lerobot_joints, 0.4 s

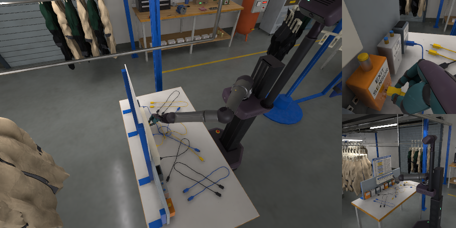R joints -35 91 -65 73 49 18 95, 746 -100 57, 63 0 -78, 1 -100 0, 1, tips 14 36 123, 16 60 126, 7 45 63, -10 43 56, -22 42 51. Torso joints 764. Base. Camera 863 679 1087, -23 -61 -76, -94 34 1
{"j1.pos": -35.4, "j2.pos": 91.3, "j3.pos": -65.3, "j4.pos": 73.1, "j5.pos": 49.4, "j6.pos": 18.0, "j7.pos": 94.8, "grip.pos": 2, "thumb_x.pos": 14.3, "thumb_y.pos": 35.9, "thumb_z.pos": 123.0, "index_x.pos": 15.5, "index_y.pos": 59.6, "index_z.pos": 125.8, "middle_x.pos": 6.8, "middle_y.pos": 45.2, "middle_z.pos": 62.7, "ring_x.pos": -10.1, "ring_y.pos": 43.3, "ring_z.pos": 55.8, "little_x.pos": -21.9, "little_y.pos": 42.1, "little_z.pos": 50.6, "t1.pos": 763.6, "forward.pos": 0.0, "left.pos": 0.0, "turn_left.pos": 0.0}

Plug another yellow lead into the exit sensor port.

{"j1.pos": -34.9, "j2.pos": 92.8, "j3.pos": -67.1, "j4.pos": 69.9, "j5.pos": 49.1, "j6.pos": 20.1, "j7.pos": 96.8, "grip.pos": 0, "thumb_x.pos": 21.2, "thumb_y.pos": 74.1, "thumb_z.pos": 101.3, "index_x.pos": 25.7, "index_y.pos": 16.1, "index_z.pos": 98.6, "middle_x.pos": 6.7, "middle_y.pos": 45.1, "middle_z.pos": 62.5, "ring_x.pos": -10.2, "ring_y.pos": 43.5, "ring_z.pos": 55.6, "little_x.pos": -21.5, "little_y.pos": 42.2, "little_z.pos": 50.5, "t1.pos": 763.6, "forward.pos": 0.2, "left.pos": 0.0, "turn_left.pos": 0.0}
